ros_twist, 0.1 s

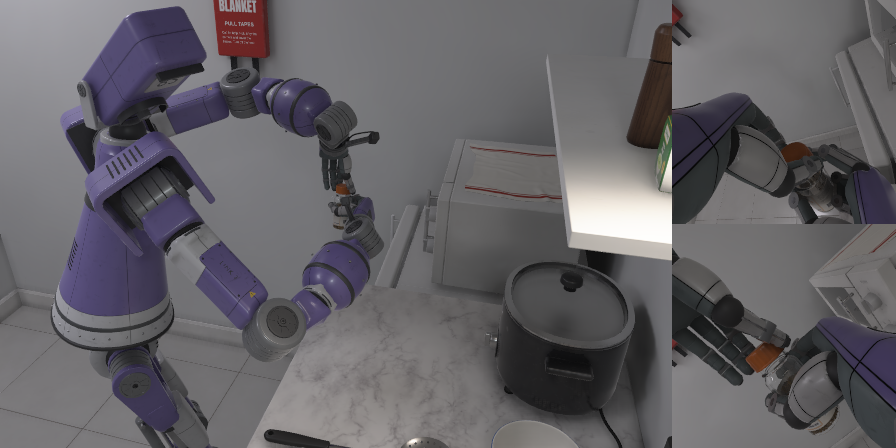R 452 -73 235, -22 95 -23, 97 23 3, 18, tips 20 32 122, 21 66 124, 6 63 124, -10 44 55. L 453 -76 281, 0 -1 -100, -41 -91 1, 14, tips 45 -31 119, 18 -67 125, 4 -55 120, -12 -62 121. Camera -161 -1178 865, 42 77 -47, 88 -48 -1

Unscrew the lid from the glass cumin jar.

right_twist: {linear: {x: 0.000, y: 0.000, z: 0.000}, angular: {x: 0.00, y: 0.00, z: 0.00}}
right_gripper: {position: 0.003}
right_thumb: {thumb_x: 0.000, thumb_y: 0.000, thumb_z: 0.000}
right_index: {index_x: 0.000, index_y: 0.000, index_z: 0.000}
right_middle: {middle_x: 0.000, middle_y: 0.000, middle_z: 0.000}
right_ring: {ring_x: 0.000, ring_y: 0.000, ring_z: 0.000}
left_twist: {linear: {x: -0.001, y: -0.003, z: 0.005}, angular: {x: -0.03, y: -0.04, z: 0.65}}
left_gripper: {position: 0.002}
left_thumb: {thumb_x: -0.018, thumb_y: -0.007, thumb_z: -0.006}
left_index: {index_x: 0.000, index_y: 0.000, index_z: 0.000}
left_middle: {middle_x: -0.001, middle_y: -0.009, middle_z: 0.005}
left_ring: {ring_x: 0.000, ring_y: 0.000, ring_z: 0.000}
